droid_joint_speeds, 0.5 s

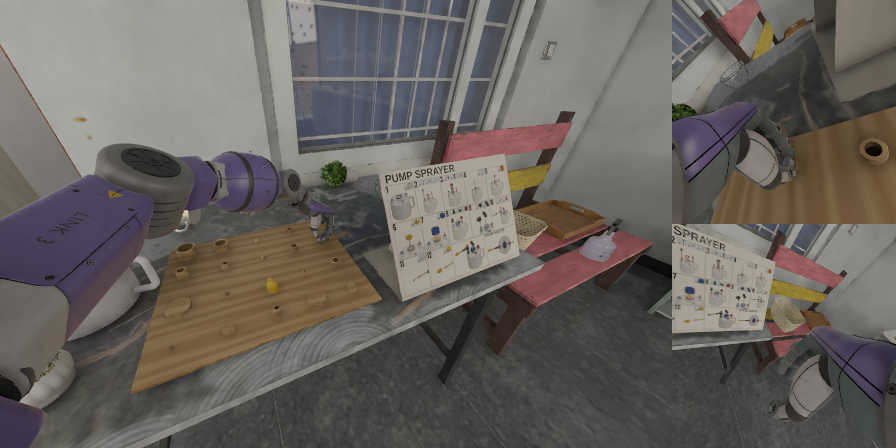R joints 149 69 -82 108 84 -87 38, 522 -301 302, 0 0 -100, 100 0 0, 36, tips 14 21 124, 23 72 125, 7 72 125, -10 40 66. L joints 133 40 -127 52 -46 35 152, 710 323 35, 0 0 -100, -93 37 0, 6, tips 15 -35 124, 24 -58 125, 6 -54 125, -10 -40 61. Torso joints 287. Base. Head 25 32. Camera 203 38 441, 77 36 -53, 43 -90 0

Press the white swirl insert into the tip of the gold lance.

[0.00, 0.00, 0.00, 0.00, 0.00, 0.00, 0.00, 0.63, 0.000, 0.000, 0.000, 0.000, 0.000, 0.000, 0.000, 0.000, 0.000, 0.000, 0.000, 0.000, 0.11, 0.02, -0.02, 0.04, -0.03, 0.07, 0.05, 1.00, -0.002, -0.003, 0.001, 0.001, 0.003, 0.000, 0.001, 0.000, 0.002, 0.000, -0.003, -0.008, 0.000, 0.000, 0.000, 0.000, 0.00, 0.00]
